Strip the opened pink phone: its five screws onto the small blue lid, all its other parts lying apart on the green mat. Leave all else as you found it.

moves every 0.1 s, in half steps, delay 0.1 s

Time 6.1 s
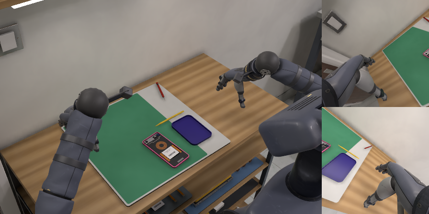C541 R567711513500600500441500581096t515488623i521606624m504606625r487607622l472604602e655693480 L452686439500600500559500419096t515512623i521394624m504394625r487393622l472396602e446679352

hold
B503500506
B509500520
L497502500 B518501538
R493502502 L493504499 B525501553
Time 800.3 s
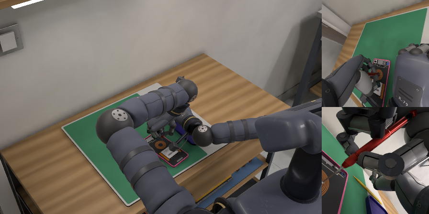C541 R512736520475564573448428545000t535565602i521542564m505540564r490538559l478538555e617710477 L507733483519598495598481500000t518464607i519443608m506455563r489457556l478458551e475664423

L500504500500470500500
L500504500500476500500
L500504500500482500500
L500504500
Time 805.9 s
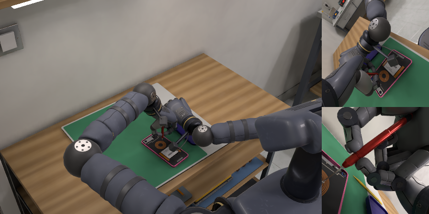C541 R512736520475564573448428545000t535565602i521542564m505540564r490538559l478538555e617710477 L506733484481598496417482447000t518464607i519443608m506455563r489457556l478458551e456674407

L497504500500468500500
L497502500500470500500
L498502499500470500500
L498504499500468500500
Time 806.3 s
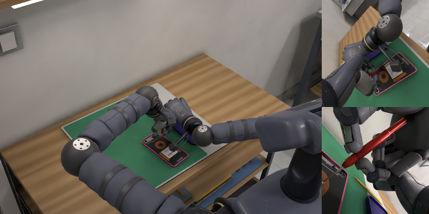C541 R512736520475564573448428545000t535565602i521542564m505540564r490538559l478538555e617710477 L506733484482598492430482431000t518464607i519443608m506455563r489457556l478458551e456672406

L498504499499468502500
L498502499499470502500e503480500
L500504500500470500500
L498504499500468500500
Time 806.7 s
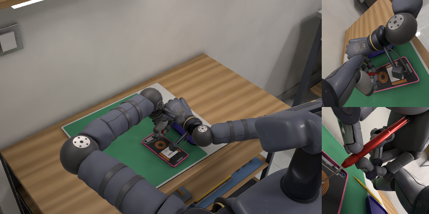C541 R512736520475564573448428545000t535565602i521542564m505540564r490538559l478538555e617710477 L506733484484598488448481417000t518464607i519443608m506455563r489457556l478458551e456669405

L498502499500468500500
L500504500499470502500
L498504499499470502500
L498502499500468500500
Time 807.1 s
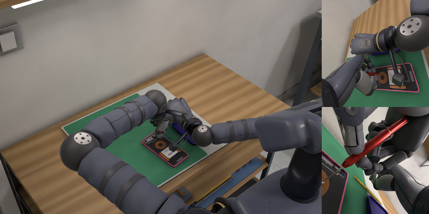C541 R511736520475564573448428545000t535565602i521542564m505540564r490538559l478538555e617710477 L506734484488598485469481407000t518464607i519443608m506455563r489457556l478458551e456667406

L498502499500468500500
L498504499500470500500e509488508
L500504500499476502500
L500502500499484502500
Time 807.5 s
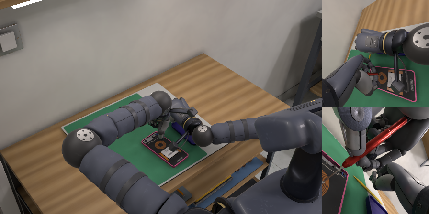C541 R511736520475564573448428545000t535565602i521542564m505540564r490538559l478538555e617710477 L506734483492598483491482402000t518464607i519443608m506455563r489457556l478458551e458665407

L500502500500492500500
hold
hold
hold
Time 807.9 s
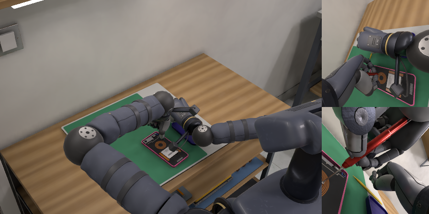C541 R511736520475564573448428545000t535565602i521542564m505540564r490538559l478538555e617710477 L506733483493598482499482402000t518464607i519443608m506455563r489457556l478458551e458664407

L500504500499496502500
L498504499499490502500
L498502499500484500500
L498504499500480500500
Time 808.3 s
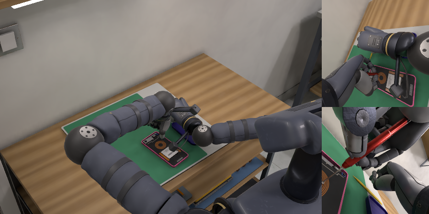C541 R512736520475564573448428545000t535565602i521542564m505540564r490538559l478538555e617710477 L506733483493598481502482402000t518464607i519443608m506455563r489457556l478458551e459664408

L498504499500474500500
L501502498498470499500
L500504500497470500500
L500504500499468502500
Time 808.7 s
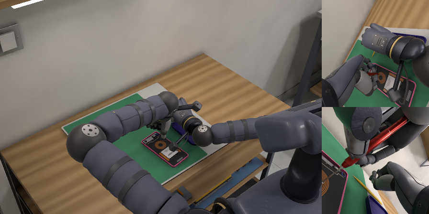C541 R512736520475564573448428545000t535565602i521542564m505540564r490538559l478538555e617710477 L506733483498598481520482404000t518464607i519443608m506455563r489457556l478458551e460663409

L500502497500468500500e514494514
L500502497500468500500
L501504498499468502500
L501504498499470502500
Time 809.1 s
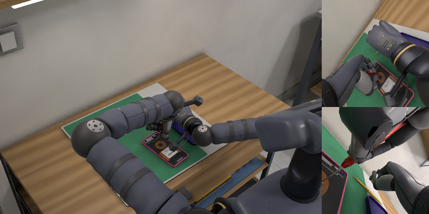C541 R512736520475564573448428545000t535565602i521542564m505540564r490538559l478538555e617710477 L506733483502598481543482411000t518464607i519443608m506455563r489457556l478458551e462662412

L501504498500470500500
L498504499498468499500
L498504499498468499500e517492514
L501504498499468502500
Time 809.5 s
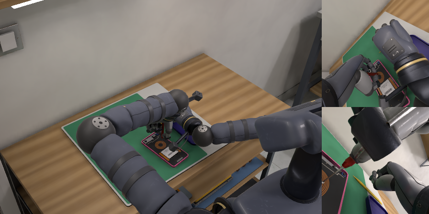C541 R511736520475564573448428545000t535565602i521542564m505540564r490538559l478538555e617710477 L506733483507598482562481424000t518464607i519443608m506455563r489457556l478458551e465662414

L501502498499468502500
L501504498498468499500
L501504498498470499500
L501504498499470502500
